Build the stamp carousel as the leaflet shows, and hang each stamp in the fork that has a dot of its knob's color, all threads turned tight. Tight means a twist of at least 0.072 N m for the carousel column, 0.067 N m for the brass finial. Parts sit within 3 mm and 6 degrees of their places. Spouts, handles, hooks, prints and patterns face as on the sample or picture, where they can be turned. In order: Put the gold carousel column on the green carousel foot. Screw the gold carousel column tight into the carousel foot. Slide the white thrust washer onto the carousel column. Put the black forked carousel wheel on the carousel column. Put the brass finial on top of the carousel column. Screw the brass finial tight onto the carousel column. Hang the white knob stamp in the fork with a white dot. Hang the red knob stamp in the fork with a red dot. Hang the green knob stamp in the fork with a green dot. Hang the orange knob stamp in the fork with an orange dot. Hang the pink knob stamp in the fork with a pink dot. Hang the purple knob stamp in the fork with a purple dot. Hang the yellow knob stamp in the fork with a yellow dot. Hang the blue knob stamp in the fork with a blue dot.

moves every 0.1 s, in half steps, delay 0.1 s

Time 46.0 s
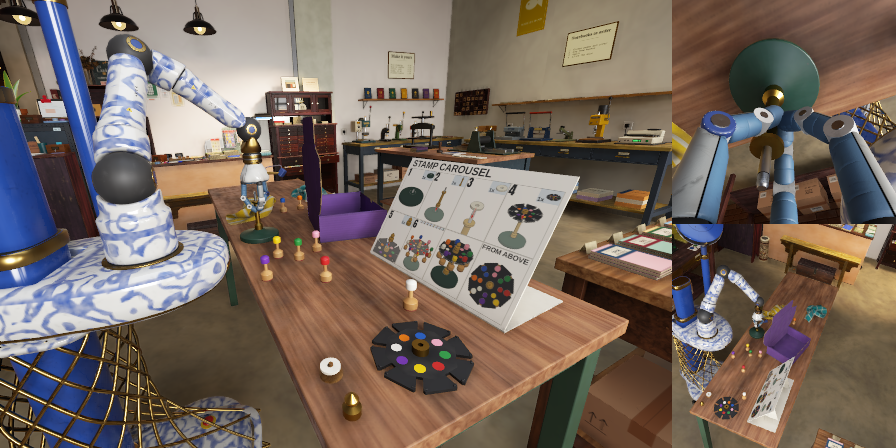C518 R433563499500600500445500416000t500492643i501502641m492505645e376457462

R501500504500542500500t500513493i488492491m521487485
R501500504502522499500t500512493m520487485
Rt500497503i509504506m498500502
R503500503500502500500t500501500i501499501m505495497
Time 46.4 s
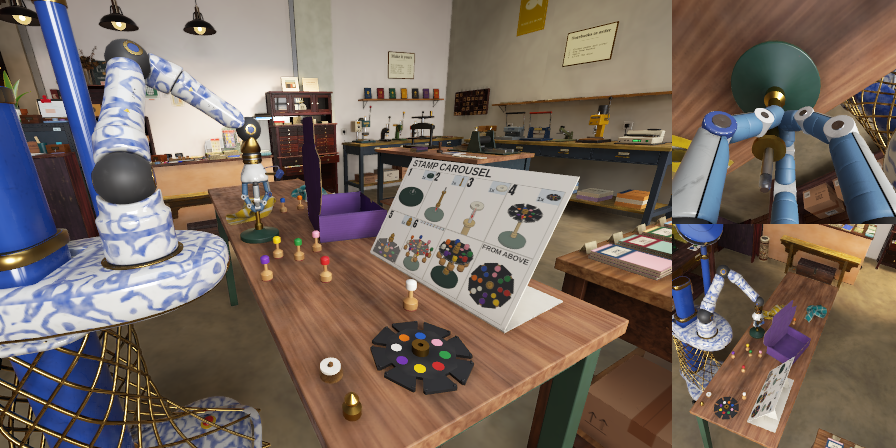C518 R433563499500600500430500429000t500491644i501502642m492507646e374458463

Rt500496502i509503505m498499501
Rt500499501i506503503
R500500500t500497501i507504503m495498501
R500500500500496500500t500492500i509505501m489501500
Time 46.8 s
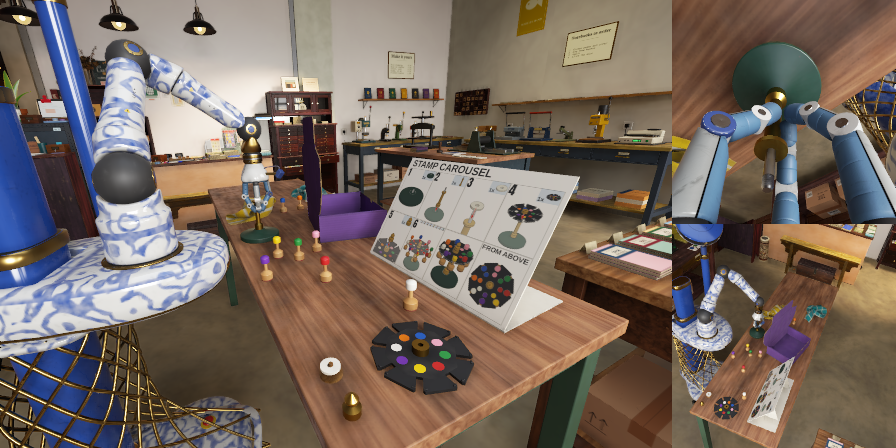C518 R433563499500600500429500429007t500488646i509505646m492509646e374458463

R500500500500494500500t500492500m487501500
R498500501500488500500i506503500m487500500
R499500503500480500500m489499501
R501500502500462500500
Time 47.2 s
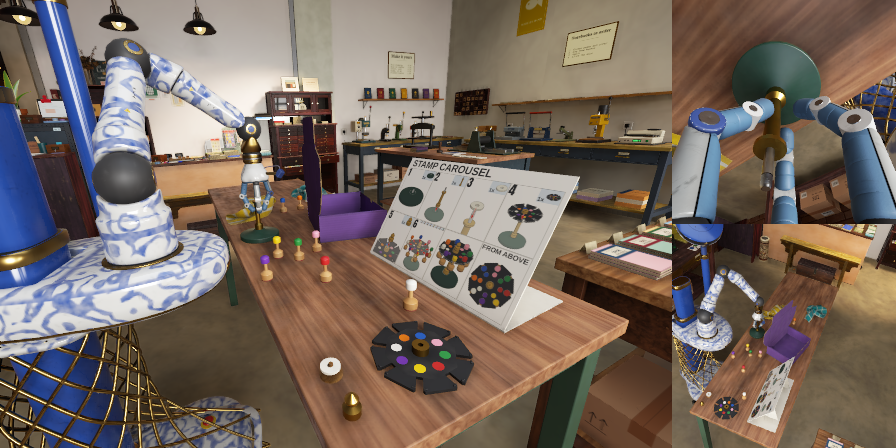C518 R433563499500600500435500424026t500480646i517509646m479510646e374458463

R502500499500442500500
R499500498500422500500m503500500
R499500498500410500500m505500500e526484484
R500500500498406501500m506500500
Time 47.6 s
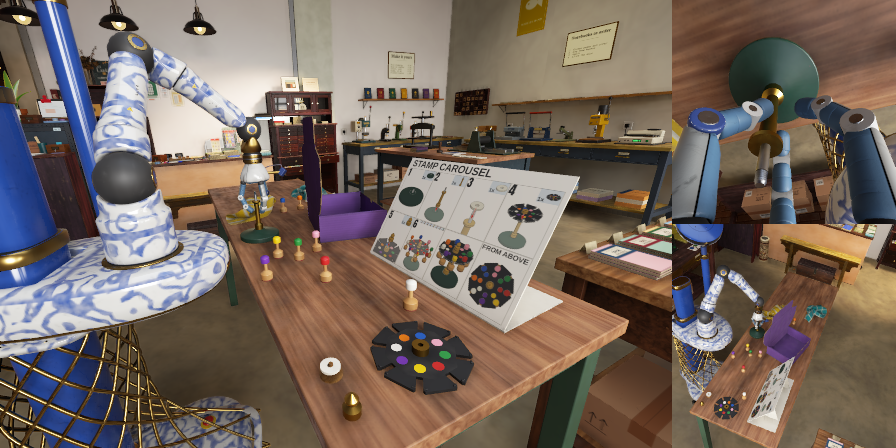C518 R433563499500600500481500402026t500480646i517510646m479510646e379454460

R498500501500404500500
R497500499501404502500
R495500498501402502500
R493500498498402501500
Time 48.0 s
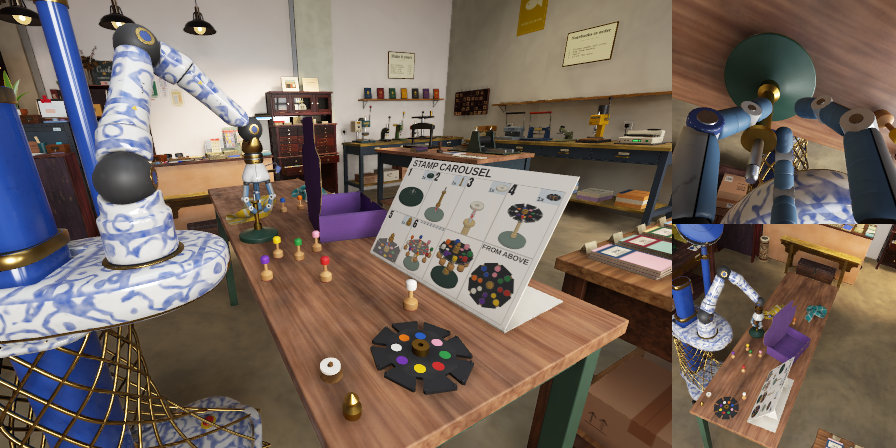C518 R434563500500600501548500412025t500479647i517510646m483510646e386451456

R492500497498402501500t500502500
R494500496500404500500
R495500493500404500500e518490487
R497500493500414500500e515492488
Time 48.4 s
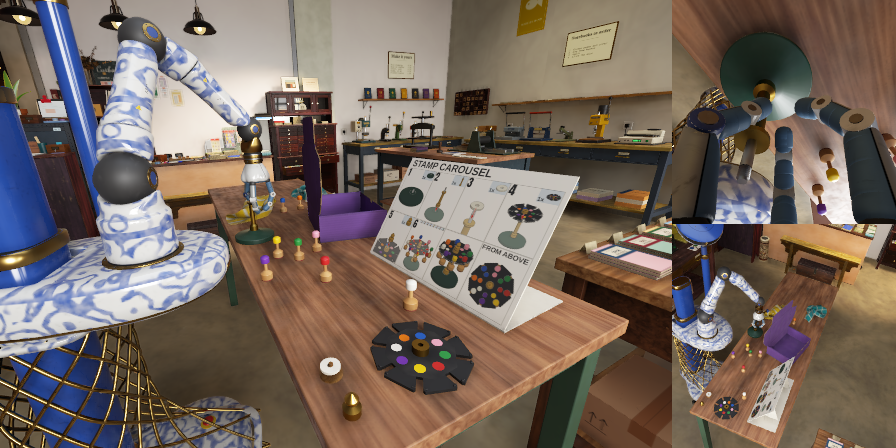C518 R433563500500600500593500463025t500479647i517510646m483510646e390449454

R499498492500430500500i499500500m501499500e515494488
R502498493501452502500i496498500m504498500e512496491
R502498493501472502500t500502499
Ri496498500m504498500
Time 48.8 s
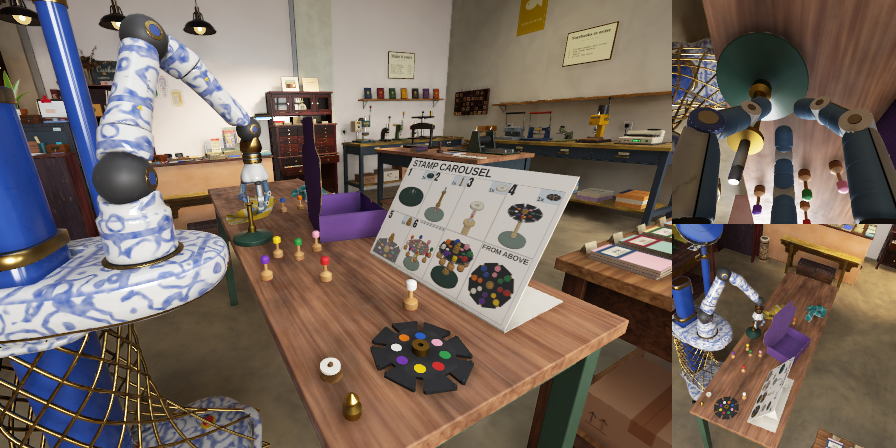C518 R433563500500600500600500499021t500478647i515508647m485508647e392449452

R500498496500504500500i496498500m504498500
R500498496500526500500t500503499i499500500m501499500
R500498496501548502500t500510496i492495495m508495495
R501500497501572502500t500517492i483490489m517490489
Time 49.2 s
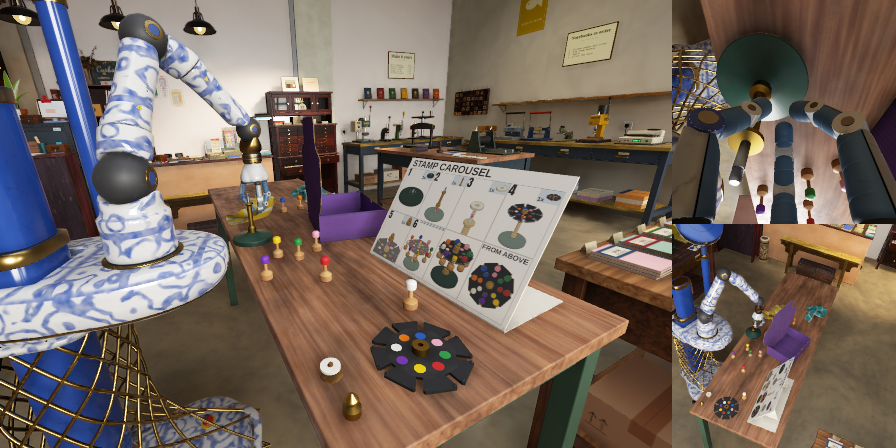C518 R433563499500600500599500483013t500481646i511506646m489506646e391449452

R502500499500592500500t500522489i476486483m524487483
R500500500500600500500t500515492i482490486m518490486
R500500500500602500500t500508496i487494492m513494492
R500500500500602500500t500494505i506504505m494504505e469514519
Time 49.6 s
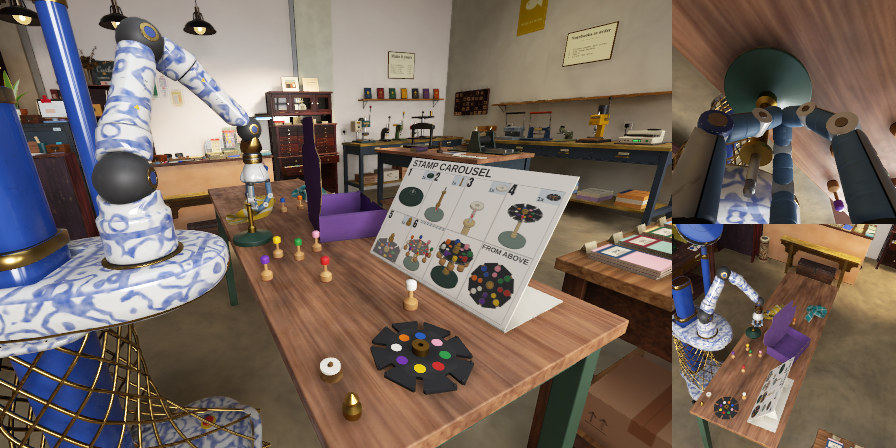C518 R433563499500600500565500424000t500491642i505502642m495502642e387450455

R500500500500602500500t500495505
R496500501500590500500t500497503
R495500504500574500500t500504498i494497497m503493497
R495500504500546500500t500501500i501501500m496498501
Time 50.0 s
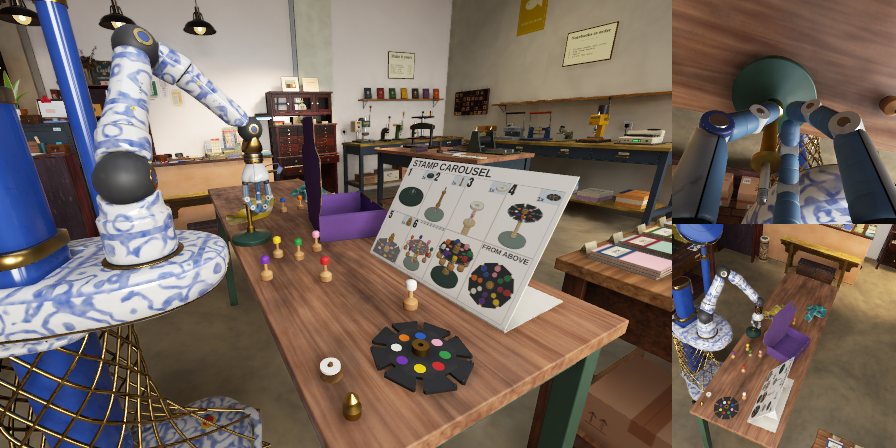C518 R434563499500600500507500400007t500488646i510504646m494511646e382453458

Rt500500501i501501501m495497501
Rm494497502
Rm494495502
Ri500501500
Rm494494502
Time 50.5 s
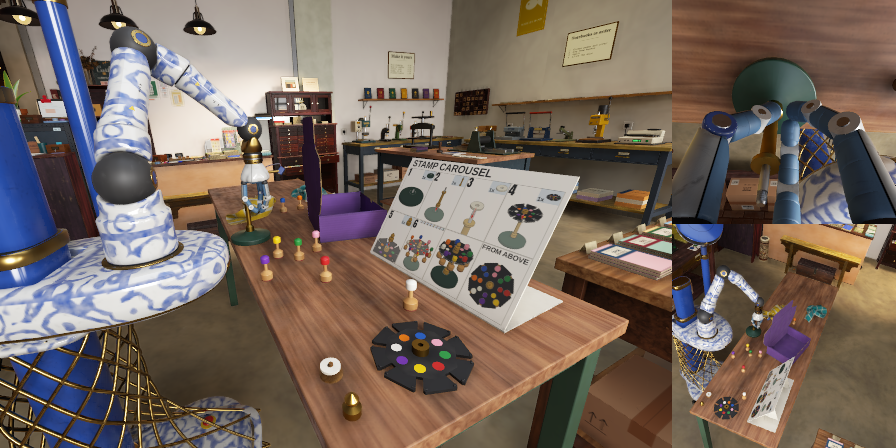C518 R434563499499600501499501400008t500488647i510506647m493510647e381453458

Rm494493501
Rm493493501
Rt500494500i505503500m487495500
R497498503t500489500i510506500m481498499
R497494503t500484499i514508500m474502498
R497492503m476503498
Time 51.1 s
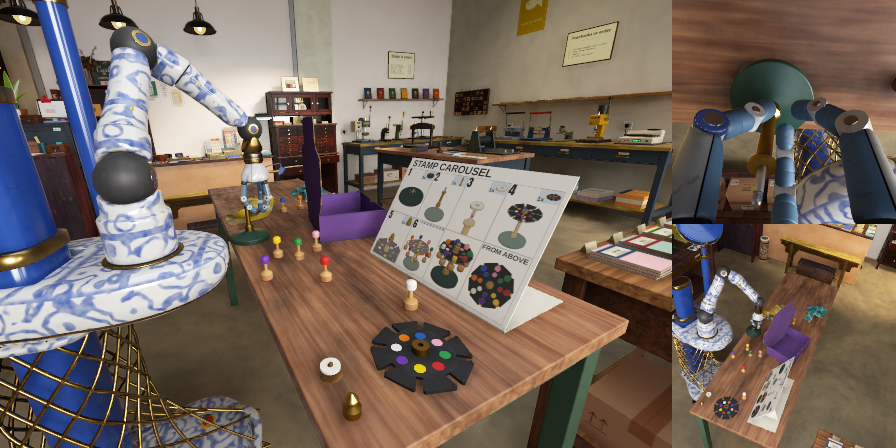C518 R434563499499600500499500400028t500477647i518511646m480511646e381453458

R497492503t500494500m481502498
R499492503m489501499
R498488501m494498500
R498480501m498497501
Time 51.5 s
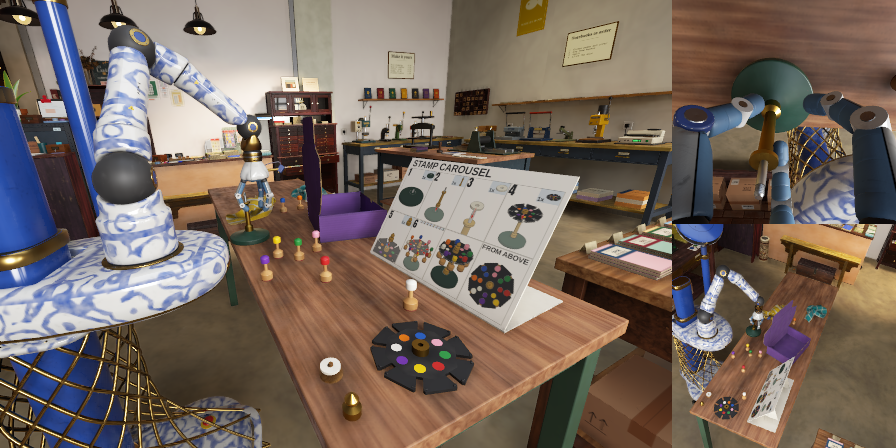C518 R433561499500600500499500400049t500471647i525514647m463516645e381452457

R499456503m501496501
R501430502m505494501
R501424502500500500500m510492499
R501440502m511494499
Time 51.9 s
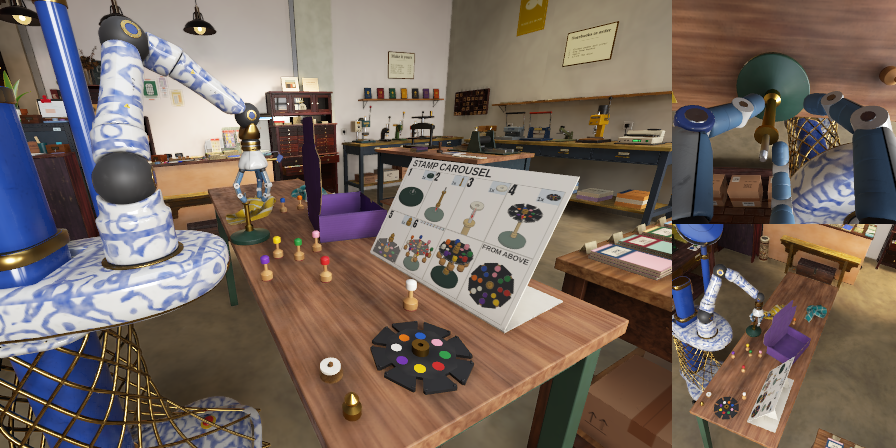C518 R433549499500600501499501400047t500471647i525514647m466513647e380448450

R501464502m509501500
hold
Rm503502500
hold
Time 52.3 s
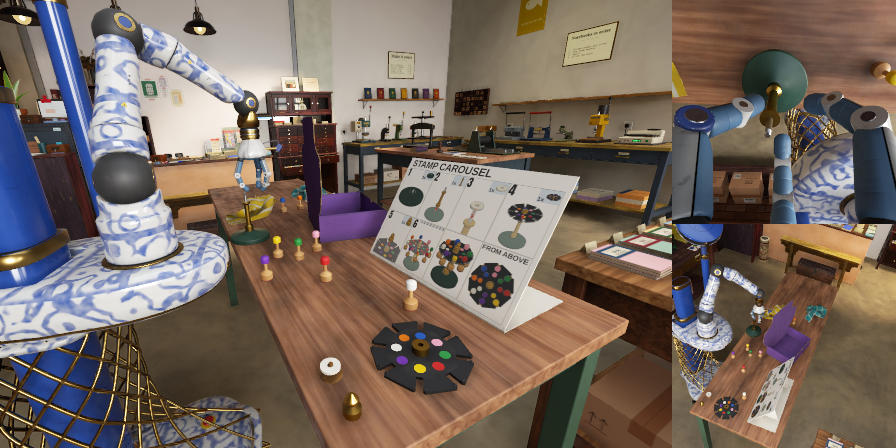C518 R433545499500600500499500400042t500471647i525514647m474514646e380447448

Rm501501500
hold
R497500499500496500500t500501500i499500500m501500500
R496500500500482500500t500505498i495497498m505497498
R491500499500462500500t500501500i499500500m501500500
R487500499500438500500m500500501e508492486
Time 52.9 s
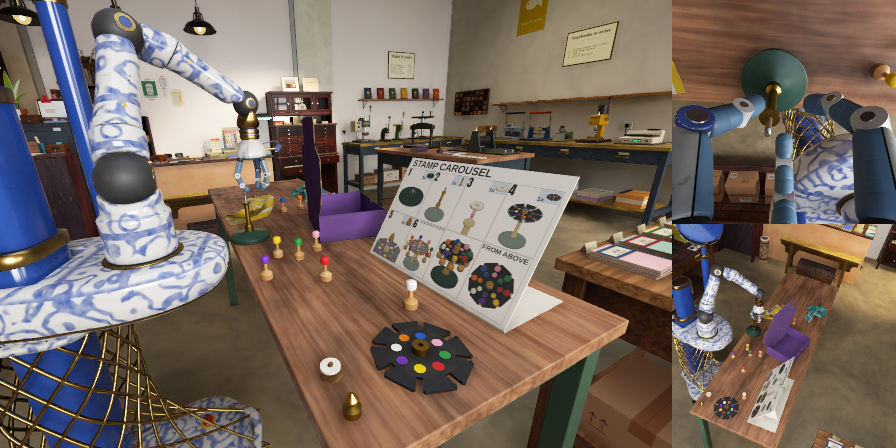C518 R433545499500600500508500400036t500474646i523513646m477513646e381447447

R482500498500418500500
R480500499500408500500
R480498499500404500500
R478498500500404500500
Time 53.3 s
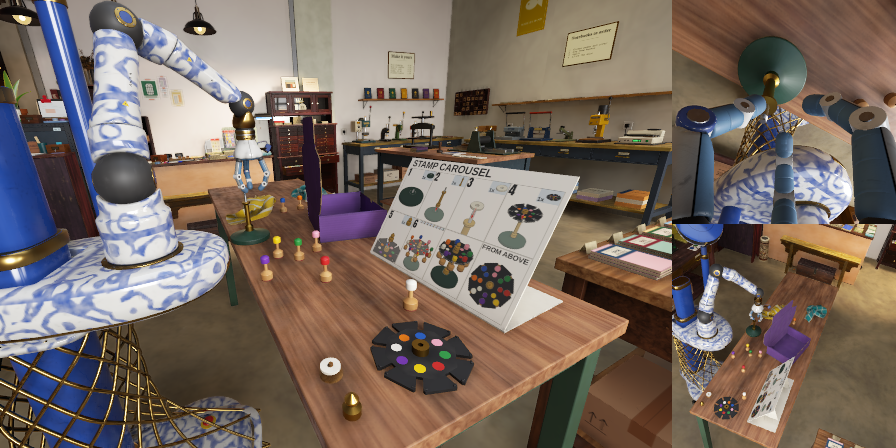C518 R429545499500600500562500421039t500473647i524514646m476514647e384444442

R478500500500404500500
R480502499500406500500
R483500500500414500500
R487500499500434500500
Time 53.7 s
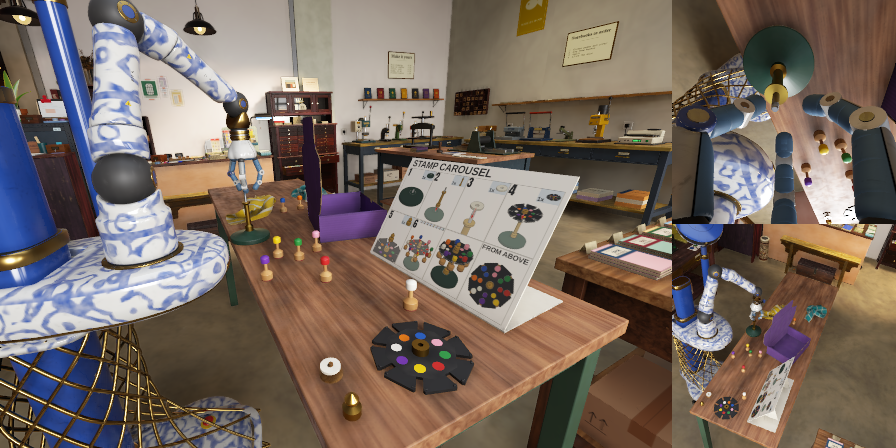C518 R425545499500600500598500478039t500473647i524514646m476514647e387443439

R491498499501458502500
R496500500500480500500
hold
hold
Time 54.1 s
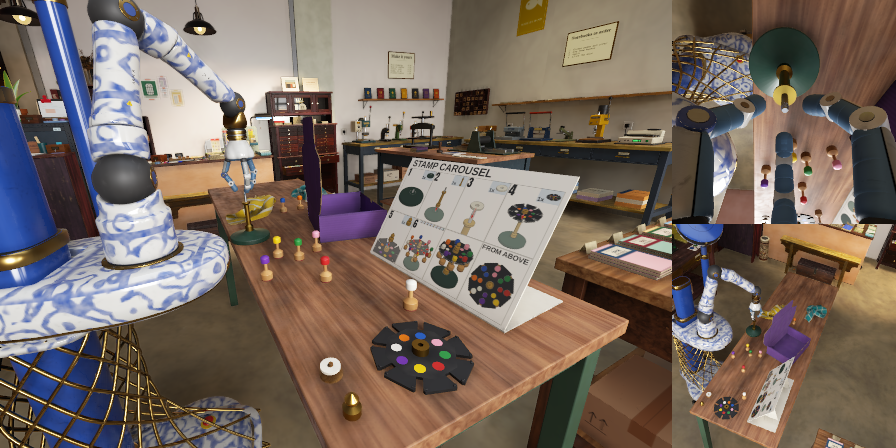C518 R423545499501600500600499505039t500473647i524514646m476514647e388442437

hold
R502510499
R502524499e491508521
R502540499
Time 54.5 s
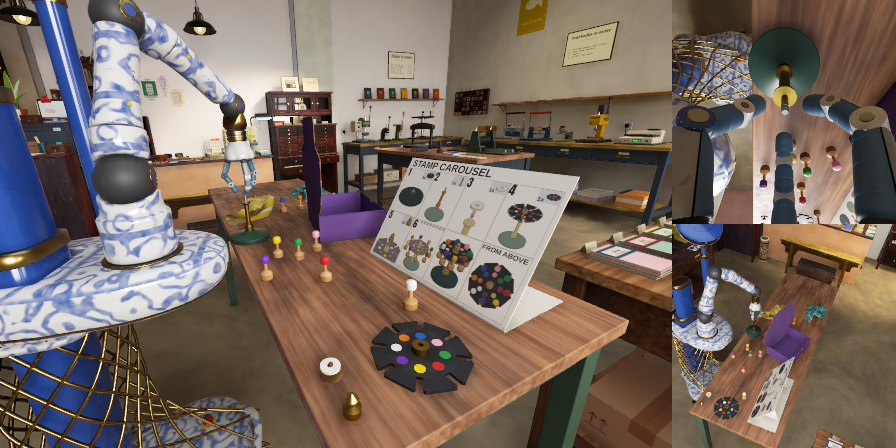C518 R424548499500600500600500505039t500473647i524514646m476514647e387443439

R500550500t500503500i498499500m503498500
R502548499t500505500i496497500m505497500
R502540499t500505500m505497500
R500530500t500505500i496497500m504497499
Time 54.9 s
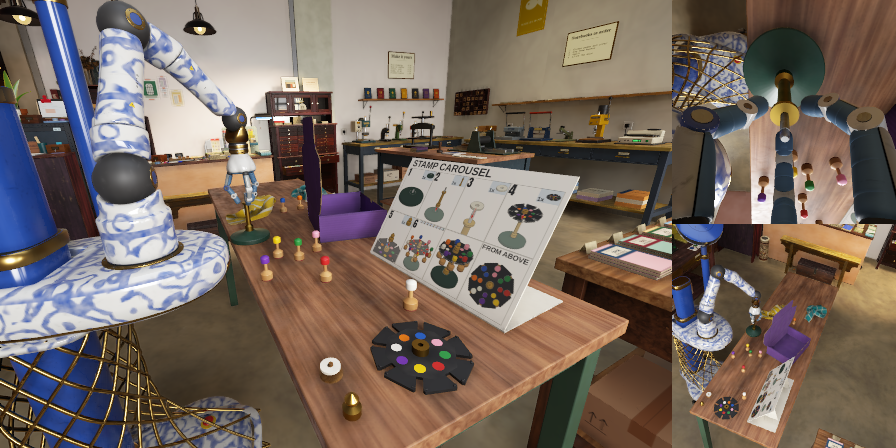C518 R424557499500600500600500505031t500477647i521512646m480512647e386446446

R499524498t500502500i498499500m503498499
R499514498t500506498i492496497m509495496
Rt500502499i498499499m502499499
Rt500506498i493496497m506497497
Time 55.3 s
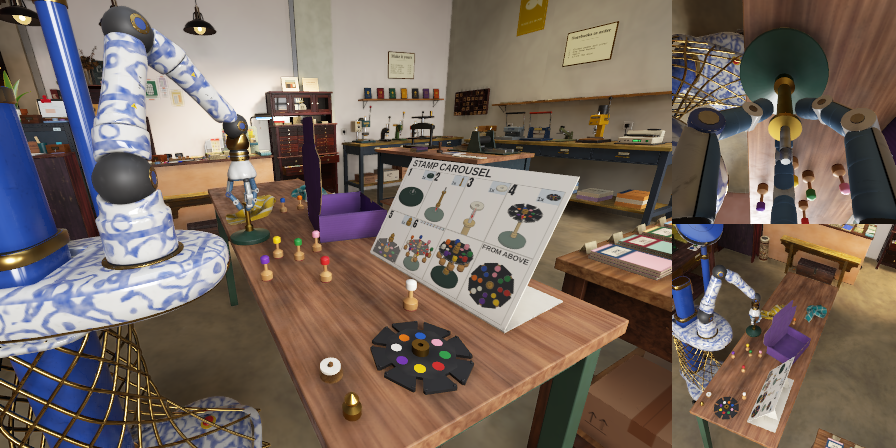C518 R423561499500600500600500505018t500482646i515509645m486508645e386447448

Rt500500501i501500502m499501502
Rt500502501i499499502m501500502
Rt500502501i504502501m500500502
Rt500504501m503498501
Rt500501500i497499499m502499499
Rt500505497i490494497m507496496
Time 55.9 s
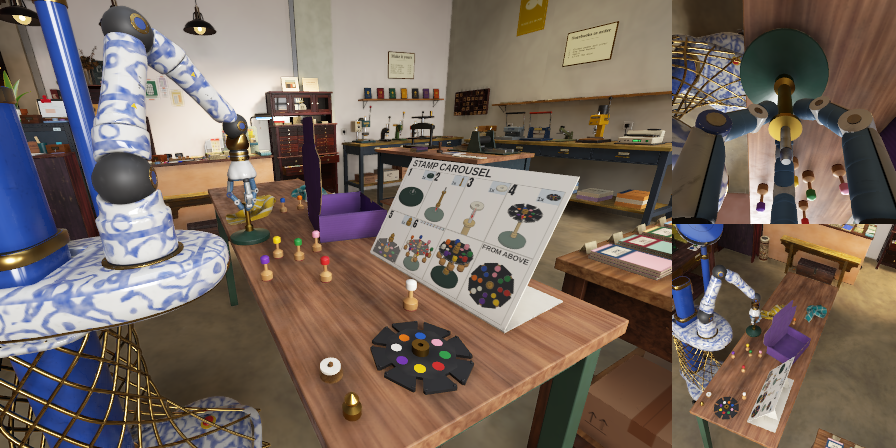C518 R423561499500600500600500505016t500486647i517510646m488507647e386446448

Rt500510494i484491493m513492492
Rt500509495m511493493
Rt500508496i489493494
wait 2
R500490500
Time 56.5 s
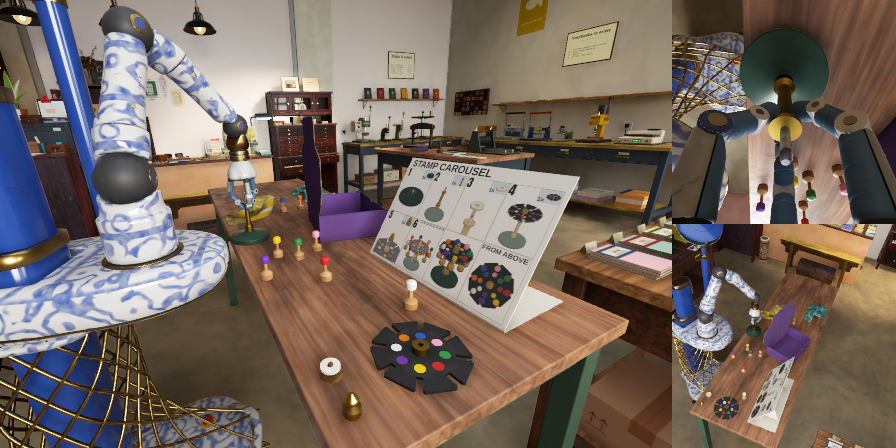C518 R423561499500600500600500505011t500487646i513507645m489506645e386447448

R503484501
R509480501i487493493
R520480501t500511494i486492492m512494493
R530482499t500513492i484492490m514493491
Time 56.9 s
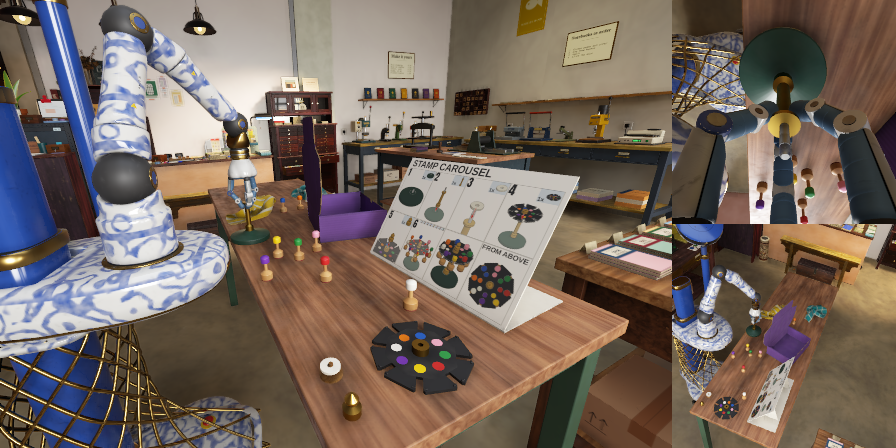C518 R425559499501600500600499505011t500485646i513506646m489505645e387446447

R534486500t500514493i483491490m515493491
R537480501
R532482500t500513493m515492491
R521490498i483490489m516491490
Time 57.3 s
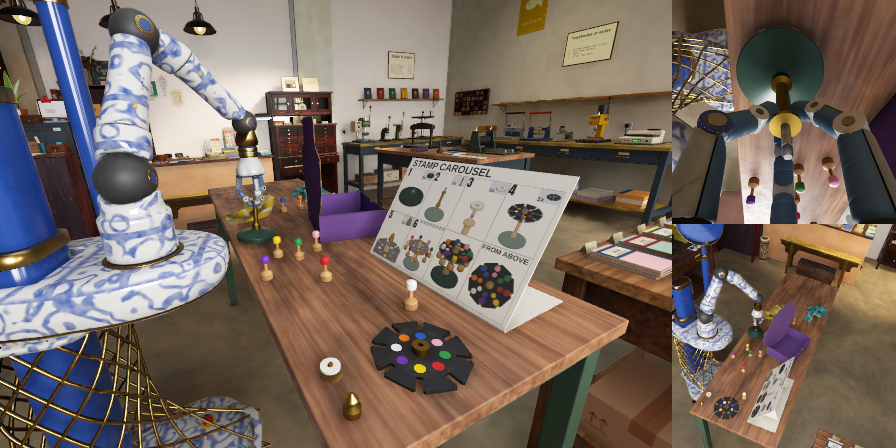C518 R432558499500600500600500505011t500486646i512508646m489506646e389447449

R506500500
R499502498
R497500499
hold
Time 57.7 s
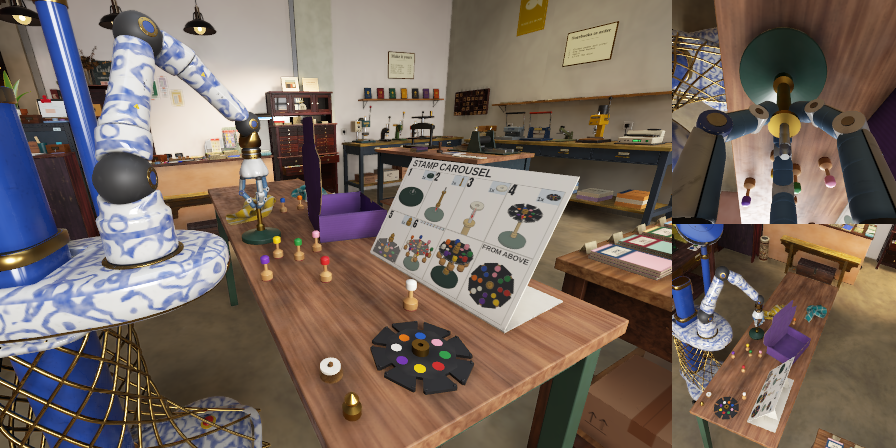C518 R433560499501600500600499505011t500486646i512507646m489505645e390448451

hold
R501496497499514503500
R502496499499530503500
R502496499501550502500
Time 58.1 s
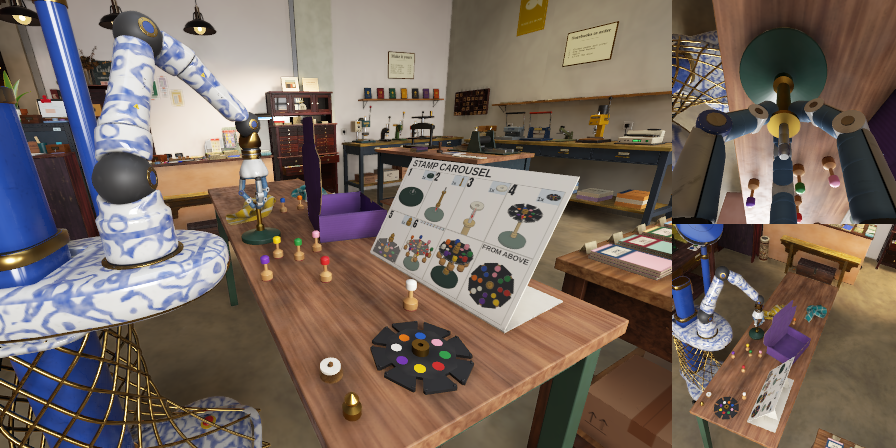C518 R433560499500600500600500495011t500485646i512506646m489505645e389448451

R502494499500566500500i483493490m515493491e480510516
R502494499500576500500
R502492499500574500500i480495489m512491491
R501492497501560502500
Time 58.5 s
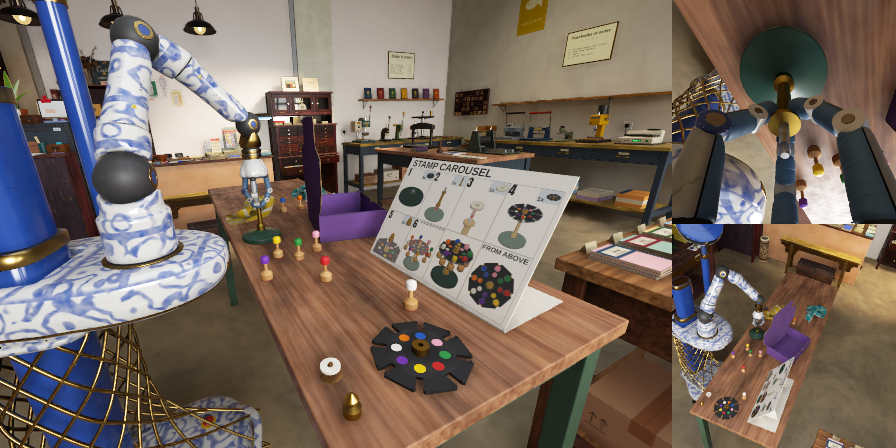C518 R433560499501600500586499449011t500485646i515503646m492507645e385450454

R501492497501542502500i479497489m510488491
R499492496500524500500
Ri477498488m509486491
R499492498
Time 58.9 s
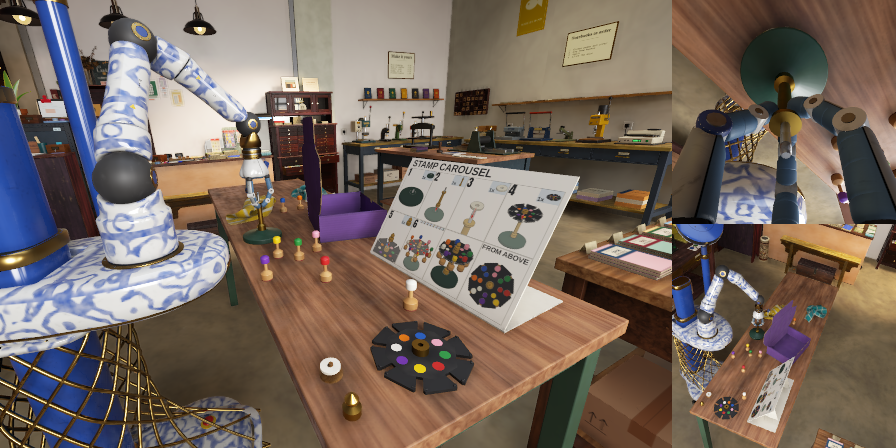C518 R433560499501600500574499433011t500486646i515503646m492508645e384450454

Ri477499489m509485491
R499504498t500510495i485495493m509491494
Rt500503498i494499498m503496498
Rt500499500i501500500m499500500
Rt500499500i501501500m499501500
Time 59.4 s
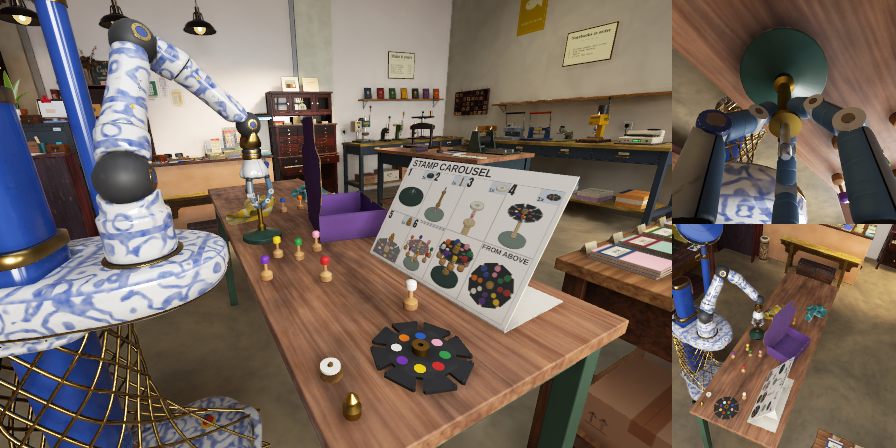C518 R433560499501600500574499433012t500485646i515503646m492509645e384450455

Rt500498500i501502500m498501500
Rt500498500i501502500m498501500
Rt500494500i504504500m493503500
Rt500489500i510509500m488505501
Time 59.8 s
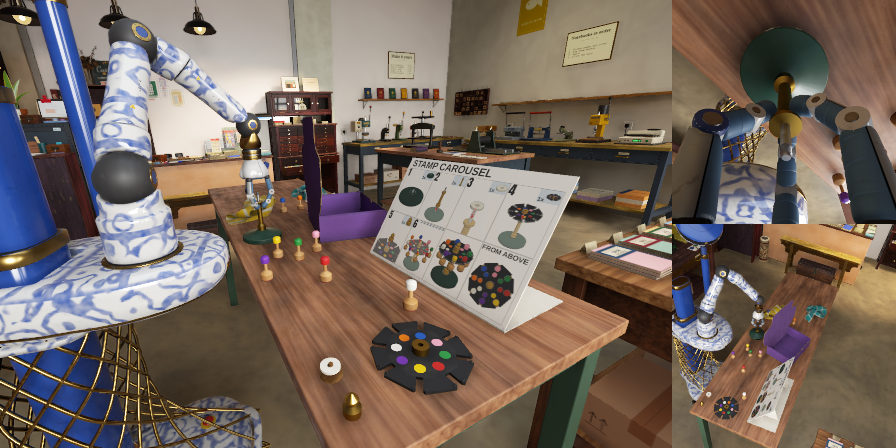C518 R433560499500600500574500433018t500483646i518505646m489510645e384450455

R500498500i508508500m488505501
Rt500493500i504506500m491503501
Rm495501501
hold
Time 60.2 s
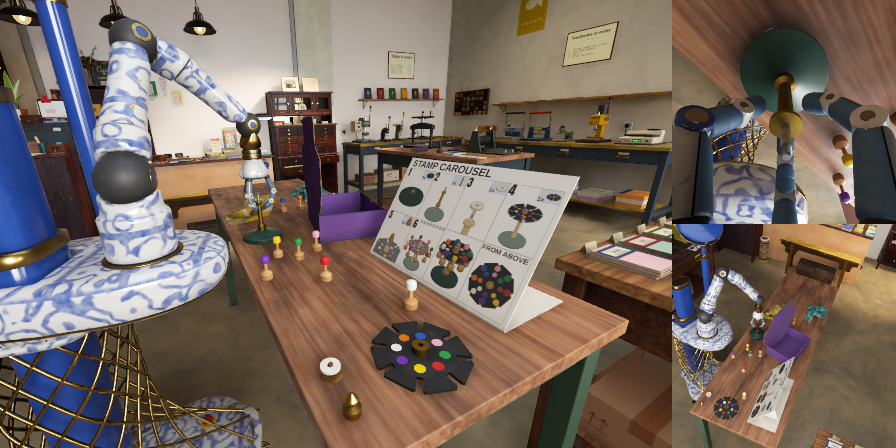C518 R433560499500600500574500433040t500472646i525513646m477514646e384450455

R500498500
R500486500m499500500
R500470500
R499448498
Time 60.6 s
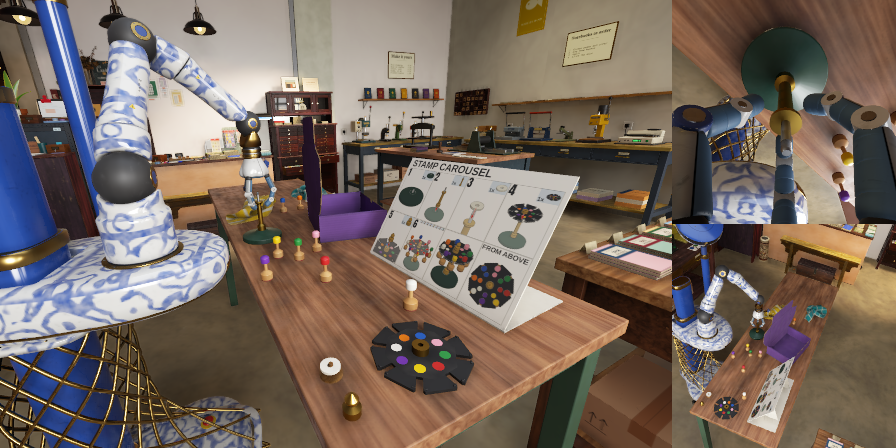C518 R433557499500600500574500433041t500471646i525514646m475514647e384449453

R500434500
R500440500
R500458500
R500478500
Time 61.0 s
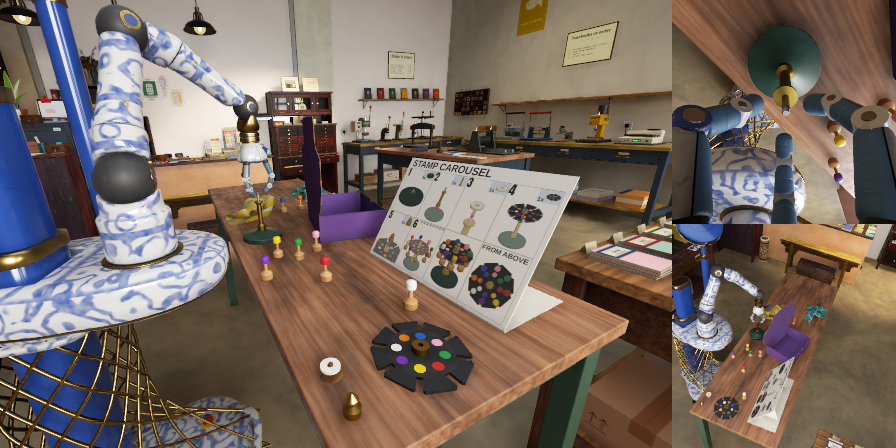C518 R433546499501600500574500433041t500471646i525514646m475514647e384446446

hold
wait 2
R500500500
R502498499
R513490499
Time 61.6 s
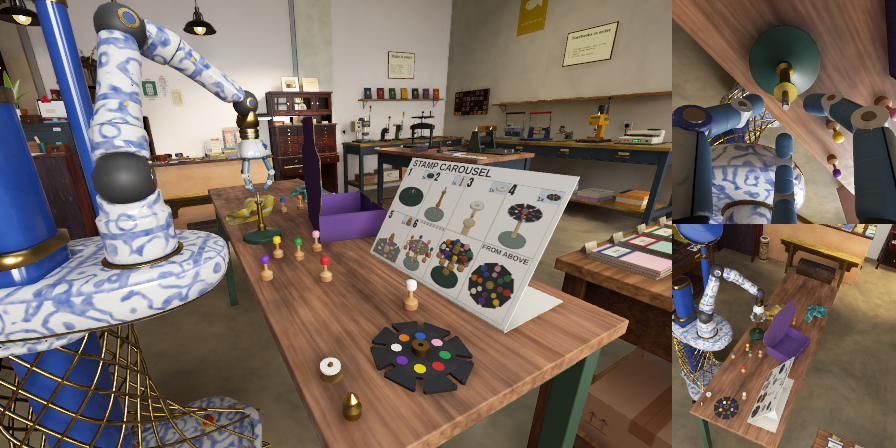C518 R433545499500600500574500433041t500471646i525514646m475514647e384445445

R529482493
R554476473
R574474448
R581486422501502502500e528492478
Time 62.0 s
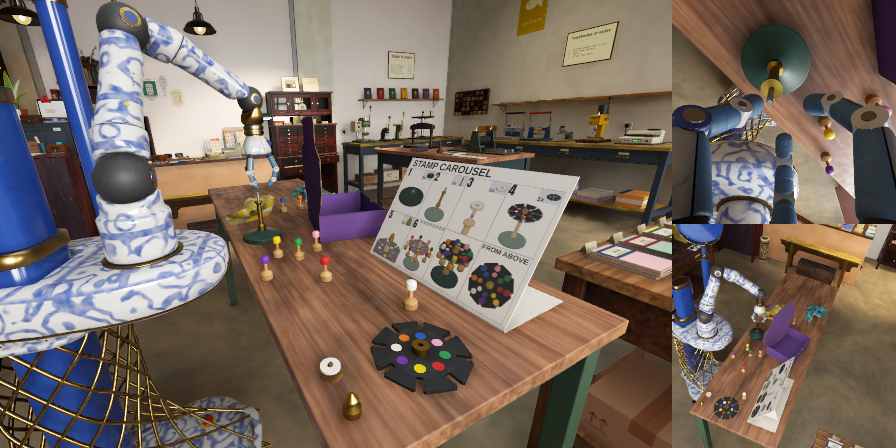C518 R441541495500600500574500433041t500471646i525514646m475514647e388444444

R576502402
R564514392
R557522386499502498500
R552528386
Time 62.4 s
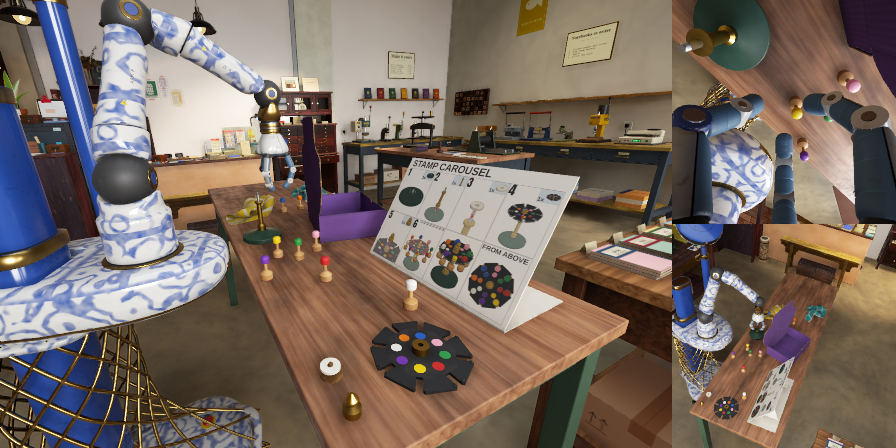C518 R456542475499600501573501432041t500471646i525514646m475514647e395442437

R551532386497502499500
R549532387
R548532385e533506507
R547532383499502498500
